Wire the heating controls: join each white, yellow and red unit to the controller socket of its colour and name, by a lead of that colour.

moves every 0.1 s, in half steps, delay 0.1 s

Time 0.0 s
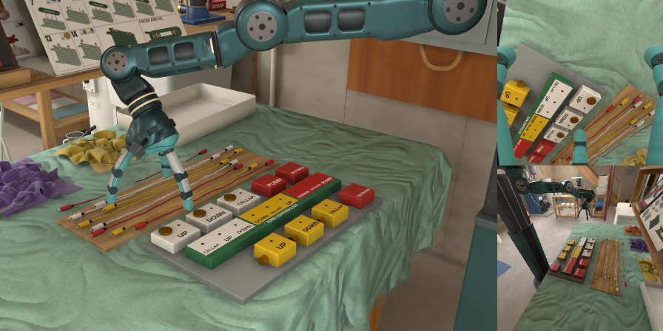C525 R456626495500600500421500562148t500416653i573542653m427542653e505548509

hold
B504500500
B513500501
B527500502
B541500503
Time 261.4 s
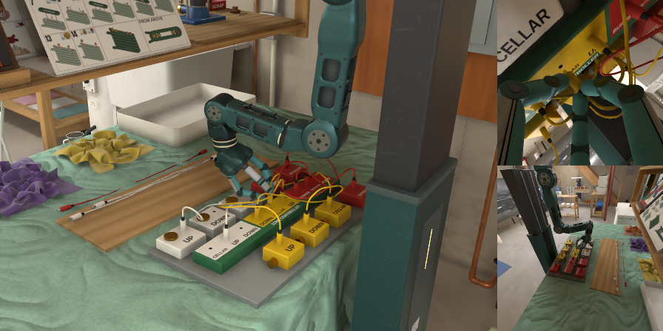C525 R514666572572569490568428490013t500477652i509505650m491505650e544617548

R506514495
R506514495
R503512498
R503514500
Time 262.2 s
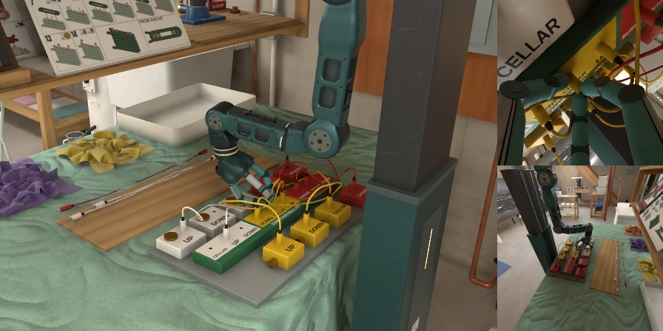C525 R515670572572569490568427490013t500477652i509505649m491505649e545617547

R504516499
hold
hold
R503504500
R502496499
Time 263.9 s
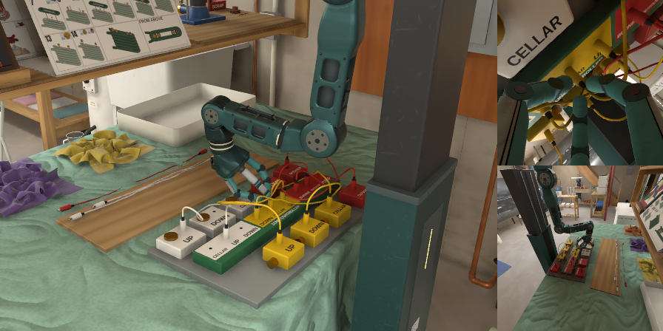C525 R509663573570572496571430491022t500481652i517510653m483510653e542617548

R481420495531460524500i499499499m501499499
R498426494533458525500
R512430498533458525500
R515432503530462525500
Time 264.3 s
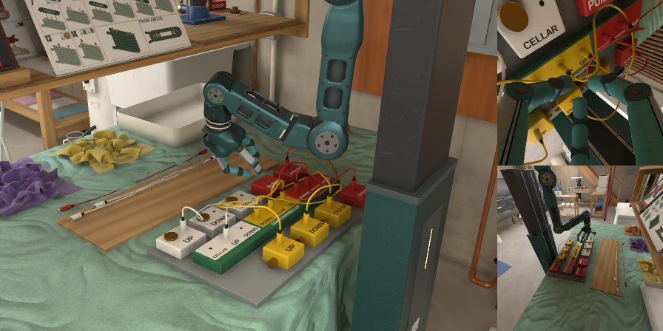C525 R506645573550579536584446501021t500481652i516509652m483510653e552617546

R511456504520476515500
R504482502
R498498501502498499500
hold
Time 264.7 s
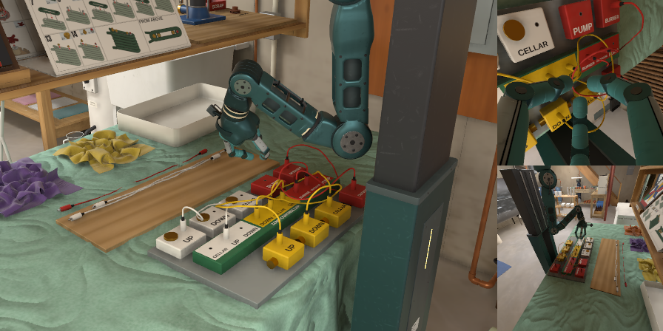C525 R507639574540579547588452506021t500481652i516509652m483510653e557616546

R496496501500498503500t500502500i498499500m502499500
R483472501497494510500t500504498i495497497m506496497
R461448503495486517500t500502500i499499500m502499500
R428450506489476524500t500505498i494497497m506496497
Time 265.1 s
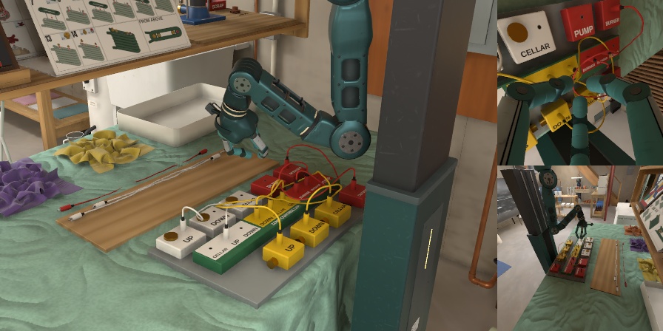C525 R504635574535581548589456510015t500484651i513508651m487508651e554617546

R402466509484470528500t500510496i488493494m512493493
R393476510482466532500t500501500i499500500m501499500
R399482511480466536500t500496502i505503503m495503503
R402482511481466538500
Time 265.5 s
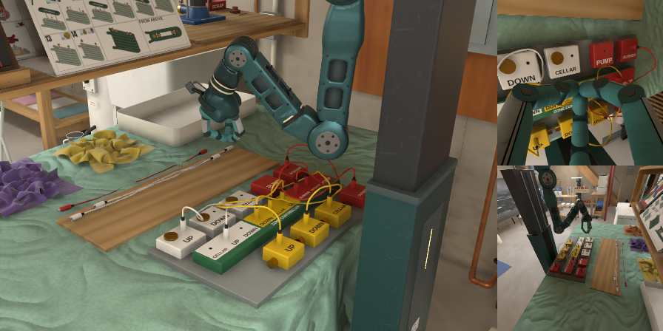C525 R484628575507590543592478533003t500489650i508505649m492505649e543617547

R399482511481466538500
R393480510481464538500
R387480513480464536500
R384480515478464533500
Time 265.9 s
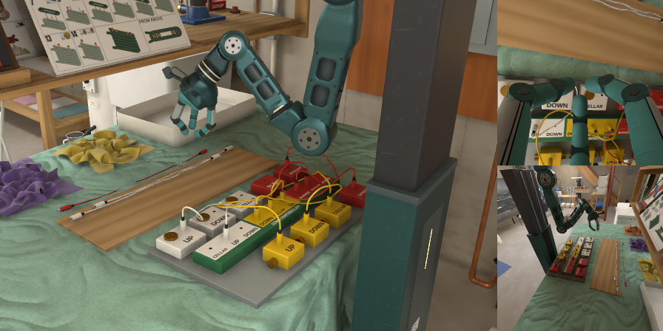C525 R458624578470592525580511559016t500484652i514508652m486508652e535616552

R384482515474466531500
R384482515471468528500
R386484514466470524500
R385486512461472521500
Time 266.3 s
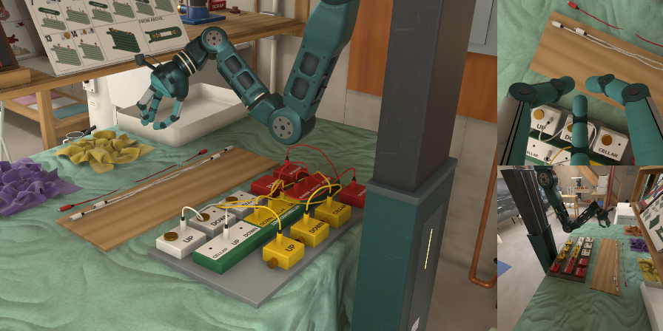C525 R436620580451587502563534570016t500484652i514508652m486508652e521611563

R386488514457478516500
R394494515456484509500
R406498510456490502500
R419502508457496494500
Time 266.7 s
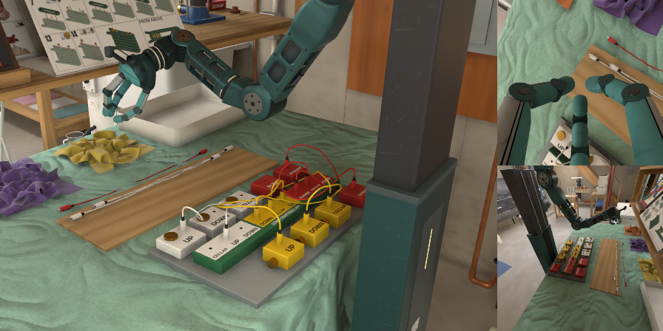C525 R414618582445577469549560563016t500484652i514508652m486508652e504599576

R435504505461498490500
R463506501477500493500
R486504498490500497500
hold
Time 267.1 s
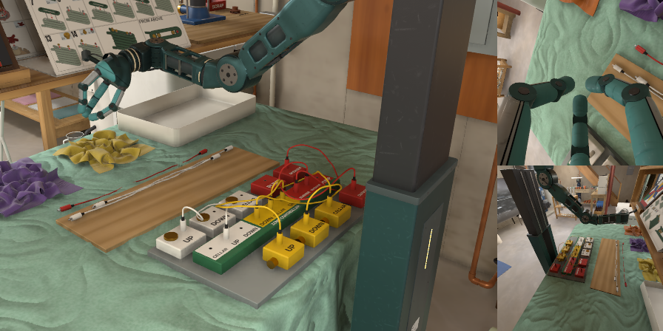C525 R402618583449570451551571549016t500484652i514508652m486508652e495589582

hold
hold
R502506499
R500516500e502518499
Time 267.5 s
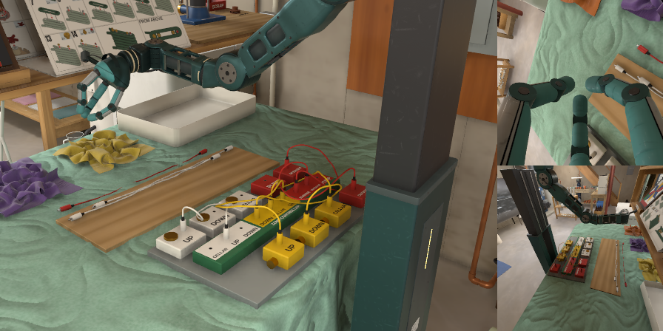C525 R403618583449570451551571548016t500484652i514508652m486508652e495589582

R500528500e502532499
R500536500e500542500
R500544500e500544500
R500554500e500546500
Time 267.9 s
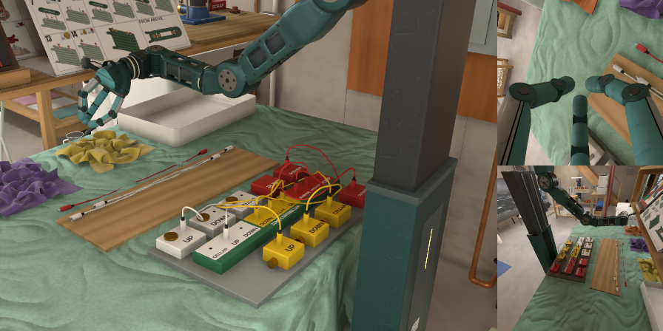C525 R403624583449570451551571549016t500484652i514508652m486508652e495597582

R500558500e500546500
R500552500e500546500
R500544500e502546499
R500542500e502546499
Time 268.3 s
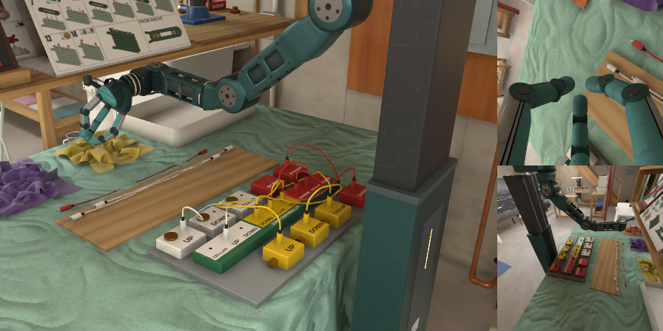C525 R403636583449570451551571548016t500484652i514508652m486508652e495607582

R500544500e500546500
R500550500e500546500
R500548500e500546500
R500544500e502546499
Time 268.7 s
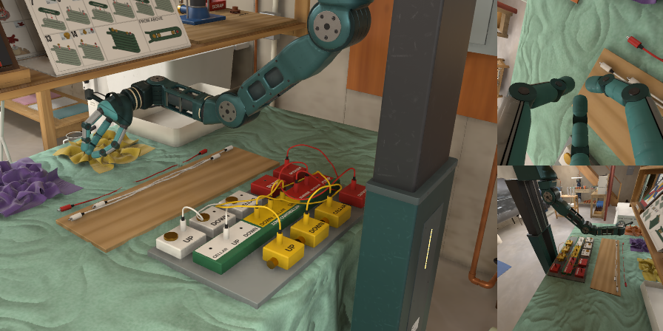C525 R403647583449570451551571549016t500484652i514508652m486508652e495616582

R500542500e502546499
R500546500e502546499
R500546500e500546500
R500544500e500546500
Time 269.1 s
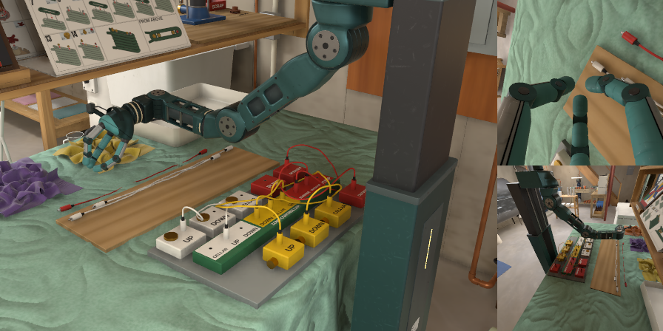C525 R403655583449570451551571549016t500484652i514508652m486508652e495626582

R500544500e502546499
R500546500e502546499
R500546500e502546499
R500544500e500546500
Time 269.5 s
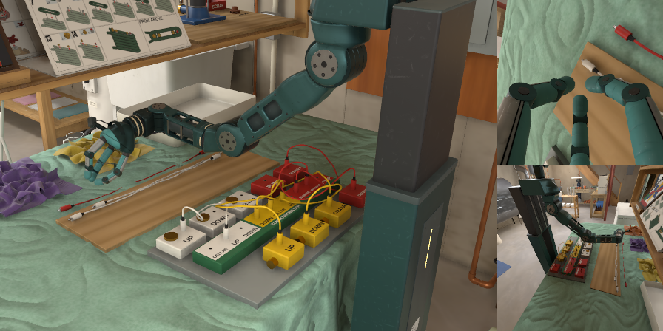C525 R403666583449570451551571549016t500484652i514508652m486508652e495636582

R500536500e502546499
R500528500e502540499
R500518500e502524499
hold
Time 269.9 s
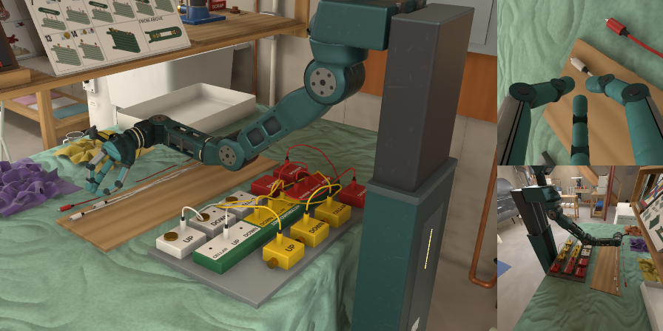C525 R403672583449570451551571548016t500484652i514508652m486508652e495644582

R500500500
hold
hold
R484522487
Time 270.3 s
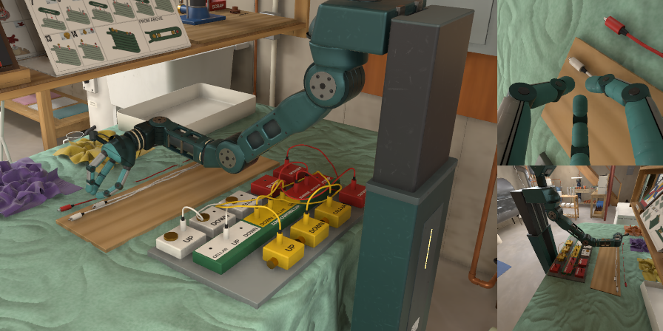C525 R403672583449570451551571549016t500484652i514508652m486508652e495643582

R472540474502498499500
R467544468
R470536472
R478532479
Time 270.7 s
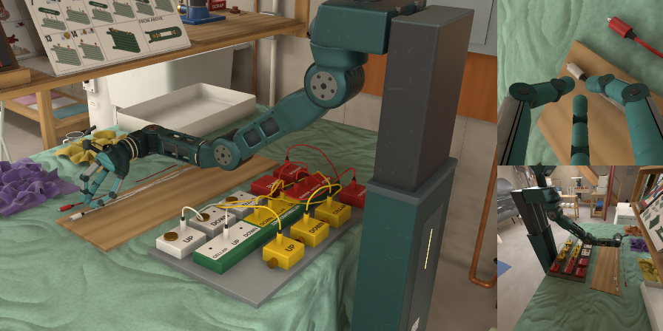C525 R397679578450571451551570549016t500484652i514508652m486508652e490639581

R486526488
R493514495
hold
hold
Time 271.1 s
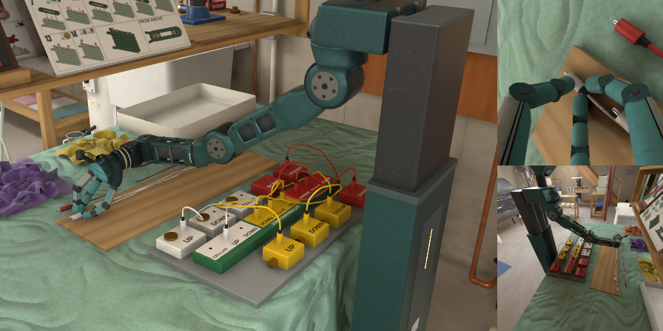C525 R395682576449571451551571549015t500484652i514508652m486508652e488636581

Rt500493500i482490489m518490489
Ri482489488m518489488
hold
R500500500i488494492m512493492
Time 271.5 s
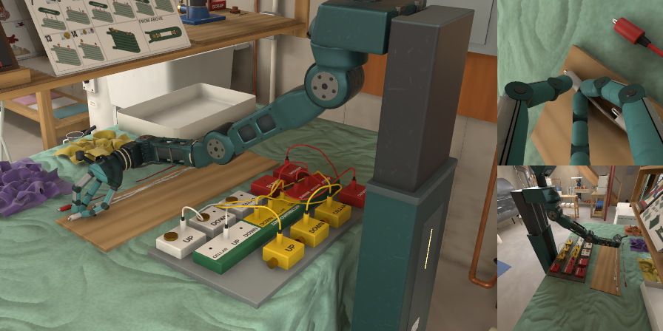C525 R395683576450571451551570549011t500477652i508505649m492505649e488636581

hold
hold
Ri489494493
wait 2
R514478499500488500500
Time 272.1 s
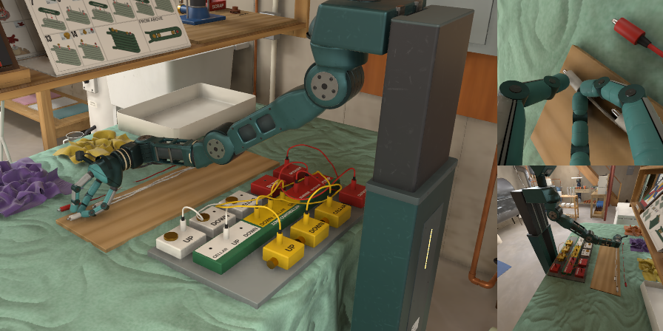C525 R395683576449571451551570549011t500477652i508505649m492505649e488636581

R534456498500474500500
R562444497500462500500
R583452495500456500500
R596466493500456500500
